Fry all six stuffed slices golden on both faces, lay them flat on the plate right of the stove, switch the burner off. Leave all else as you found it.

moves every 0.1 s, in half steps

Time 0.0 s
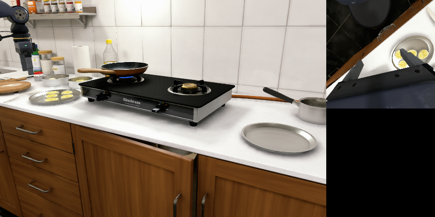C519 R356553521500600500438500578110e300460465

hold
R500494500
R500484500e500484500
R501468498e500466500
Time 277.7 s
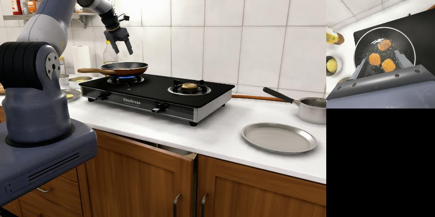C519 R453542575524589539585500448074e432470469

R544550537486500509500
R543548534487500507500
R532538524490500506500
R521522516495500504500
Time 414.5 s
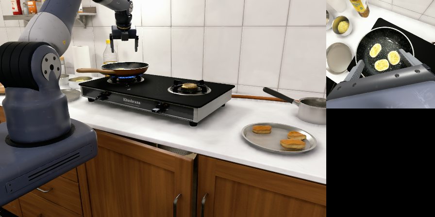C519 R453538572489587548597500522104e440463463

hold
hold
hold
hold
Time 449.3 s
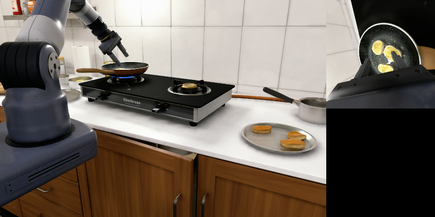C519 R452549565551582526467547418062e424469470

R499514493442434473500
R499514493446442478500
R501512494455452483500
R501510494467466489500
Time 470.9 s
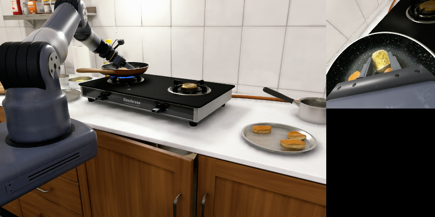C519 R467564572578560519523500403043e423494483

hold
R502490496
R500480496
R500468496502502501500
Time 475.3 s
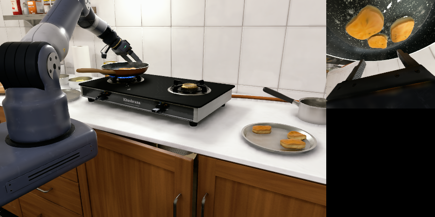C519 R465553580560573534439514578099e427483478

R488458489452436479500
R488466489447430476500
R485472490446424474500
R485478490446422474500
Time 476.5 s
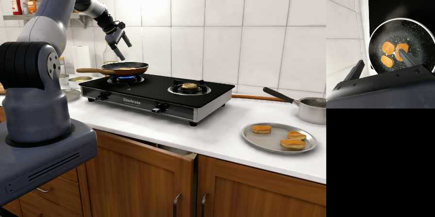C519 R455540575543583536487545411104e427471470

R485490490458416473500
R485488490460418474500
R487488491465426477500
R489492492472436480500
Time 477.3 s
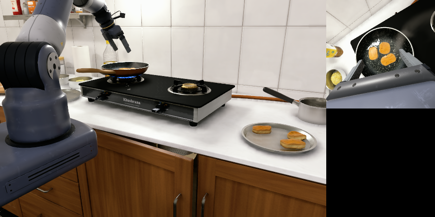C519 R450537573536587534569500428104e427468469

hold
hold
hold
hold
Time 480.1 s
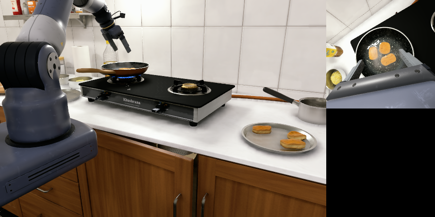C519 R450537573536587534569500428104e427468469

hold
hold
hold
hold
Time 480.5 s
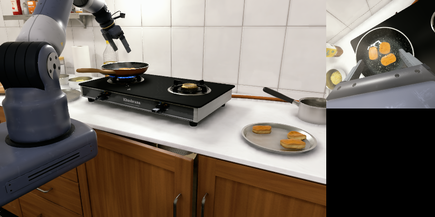C519 R450537573536587534569500428104e427468469

hold
hold
hold
hold
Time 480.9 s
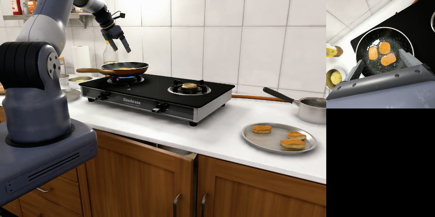C519 R450537573536587534569500428104e427468469

hold
hold
hold
hold
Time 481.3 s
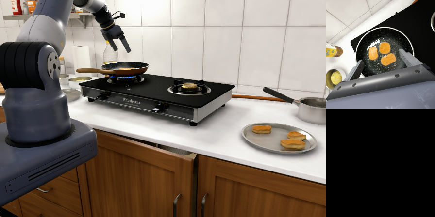C519 R450537573536587534569500428104e427468469

hold
hold
hold
hold
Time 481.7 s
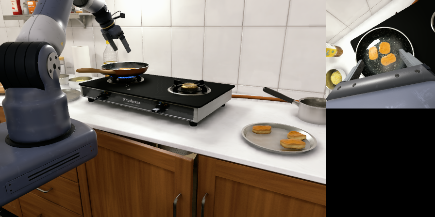C519 R450537573536587534569500428104e427468469

hold
hold
hold
hold
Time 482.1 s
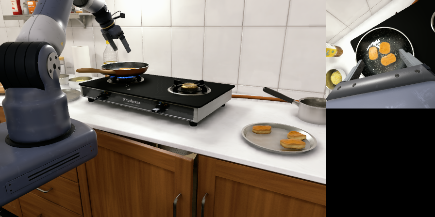C519 R450537573536587534569500428104e427468469

hold
hold
hold
hold
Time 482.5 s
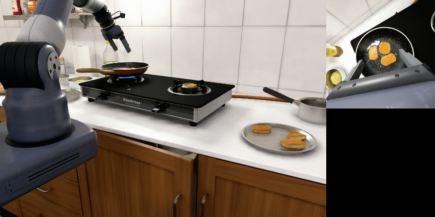C519 R450537573536587534569500428104e427468469

hold
hold
hold
hold
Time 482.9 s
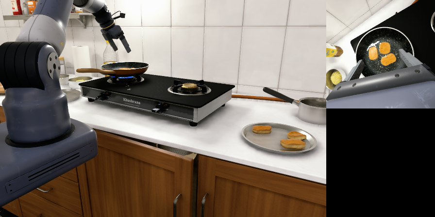C519 R450537573536587534569500428104e427468469

hold
hold
hold
hold
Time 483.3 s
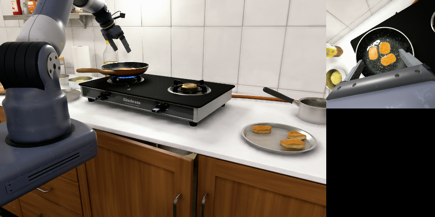C519 R450537573536587534569500428104e427468469

hold
hold
hold
hold
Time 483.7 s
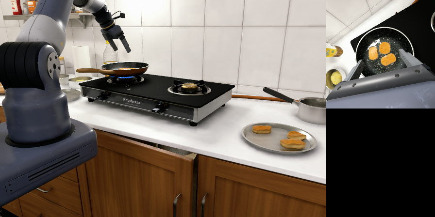C519 R450537573536587534569500428104e427468469

hold
hold
hold
hold
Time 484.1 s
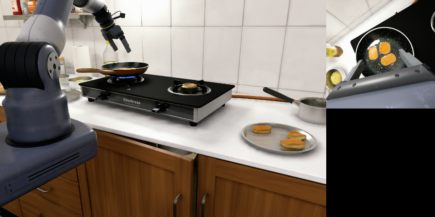C519 R450537573536587534569500428104e427468469

hold
hold
hold
hold
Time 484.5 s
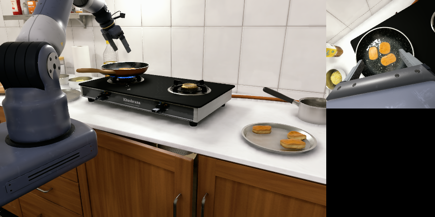C519 R450537573536587534569500428104e427468469

hold
hold
hold
hold
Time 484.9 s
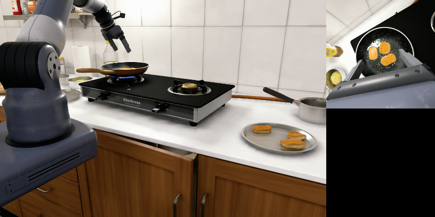C519 R450537573536587534569500428104e427468469

hold
hold
hold
hold
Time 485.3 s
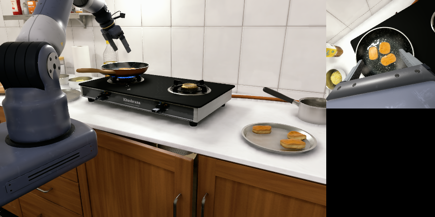C519 R450537573536587534569500428104e427468469

hold
hold
hold
hold
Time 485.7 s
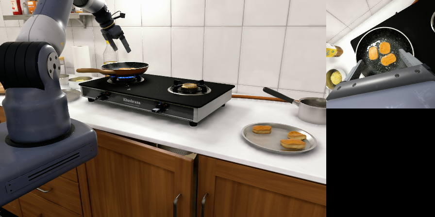C519 R450537573536587534569500428104e427468469

hold
hold
hold
hold
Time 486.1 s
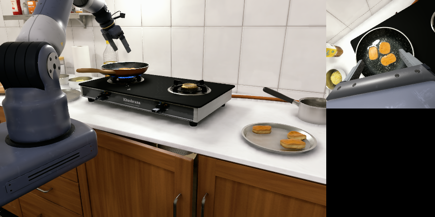C519 R450537573536587534569500428104e427468469

hold
hold
hold
hold
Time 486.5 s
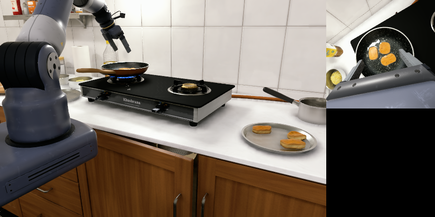C519 R450537573536587534569500428104e427468469

hold
hold
hold
hold
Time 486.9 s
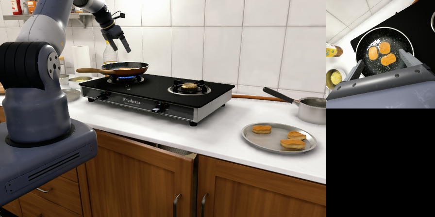C519 R450537573536587534569500428104e427468469

hold
hold
hold
hold
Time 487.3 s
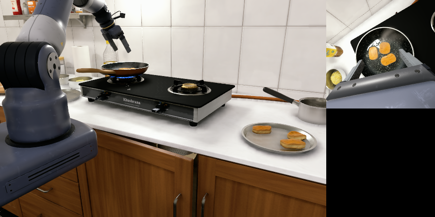C519 R450537573536587534569500428104e427468469

hold
hold
hold
hold
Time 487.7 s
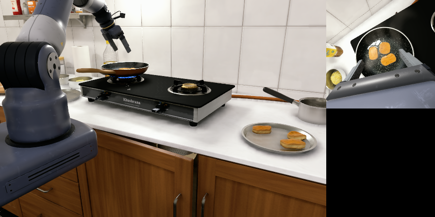C519 R450537573536587534569500428104e427468469

hold
hold
hold
hold
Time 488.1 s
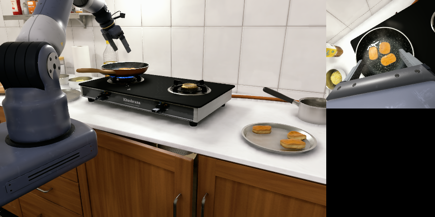C519 R450537573536587534569500428104e427468469

hold
hold
hold
hold
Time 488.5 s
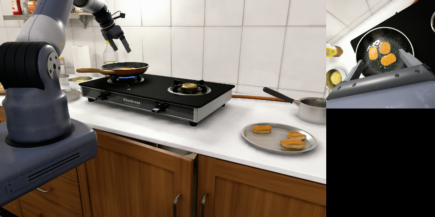C519 R450537573536587534569500428104e427468469

hold
hold
hold
hold
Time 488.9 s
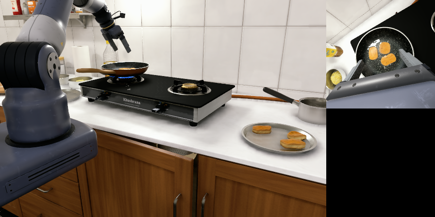C519 R450537573536587534569500428104e427468469

hold
hold
hold
hold
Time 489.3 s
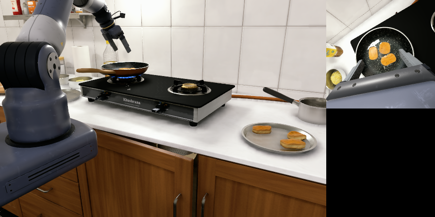C519 R450537573536587534569500428104e427468469

hold
hold
hold
hold
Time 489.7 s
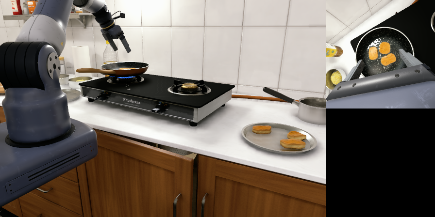C519 R450537573536587534569500428104e427468469

hold
hold
hold
hold
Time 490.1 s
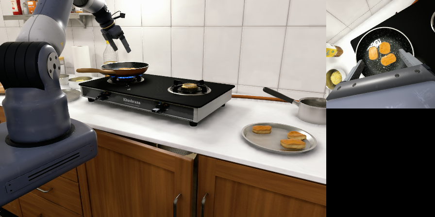C519 R450537573536587534569500428104e427468469

hold
hold
hold
hold
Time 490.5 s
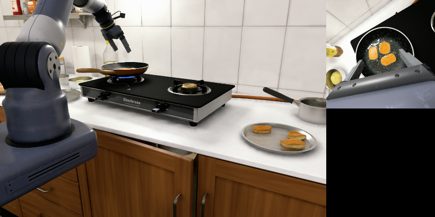C519 R450537573536587534569500428104e427468469

hold
hold
hold
hold
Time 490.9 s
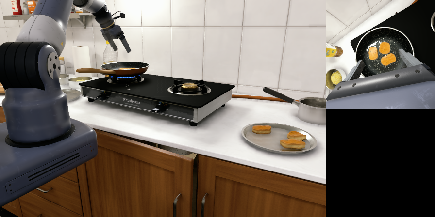C519 R450537573536587534569500428104e427468469

hold
hold
hold
hold
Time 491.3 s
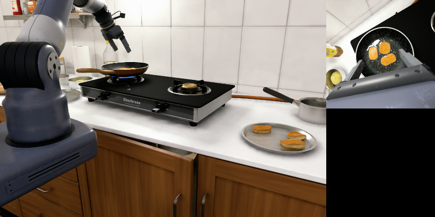C519 R450537573536587534569500428104e427468469

hold
hold
hold
hold
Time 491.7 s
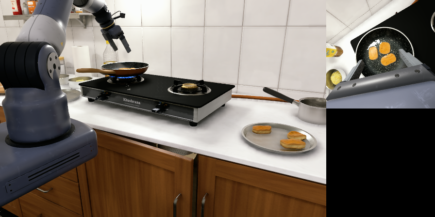C519 R450537573536587534569500428104e427468469

hold
hold
hold
hold
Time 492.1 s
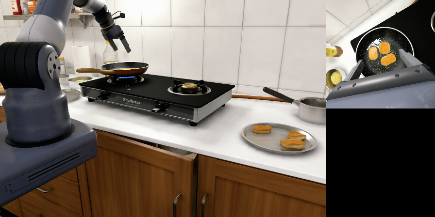C519 R450537573536587534569500428104e427468469

hold
hold
hold
hold
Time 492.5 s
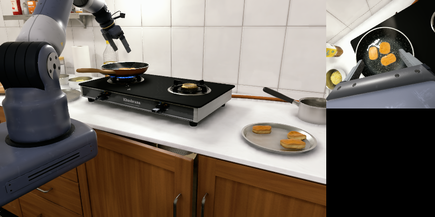C519 R450537573536587534569500428104e427468469

hold
hold
hold
hold
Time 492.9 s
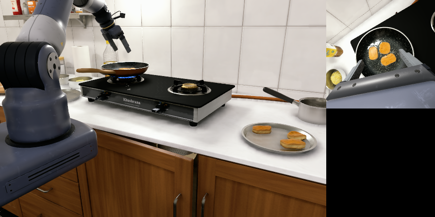C519 R450537573536587534569500428104e427468469

hold
hold
hold
hold
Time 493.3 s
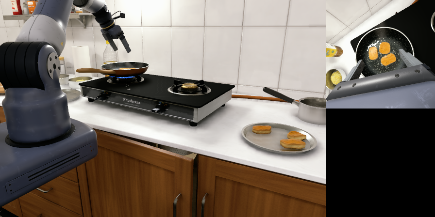C519 R450537573536587534569500428104e427468469

hold
hold
hold
hold
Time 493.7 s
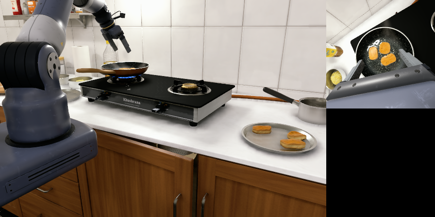C519 R450537573536587534569500428104e427468469

hold
hold
hold
hold
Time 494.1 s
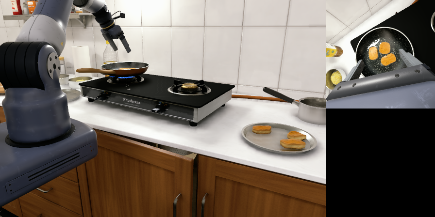C519 R450537573536587534569500428104e427468469

hold
hold
hold
hold
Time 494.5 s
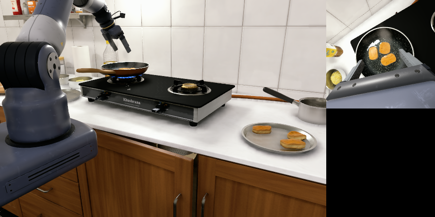C519 R450537573536587534569500428104e427468469

hold
hold
hold
hold
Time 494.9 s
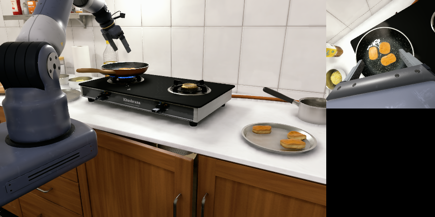C519 R450537573536587534569500428104e427468469

hold
hold
hold
hold
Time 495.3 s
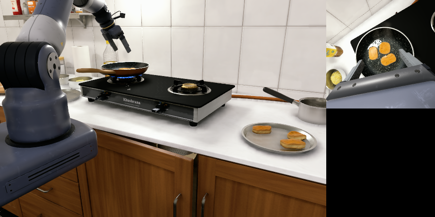C519 R450537573536587534569500428104e427468469

hold
hold
hold
hold
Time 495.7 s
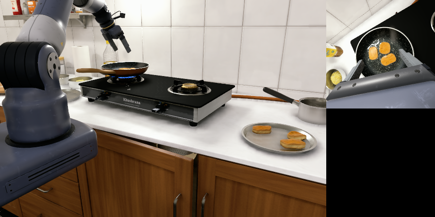C519 R450537573536587534569500428104e427468469

hold
hold
hold
hold
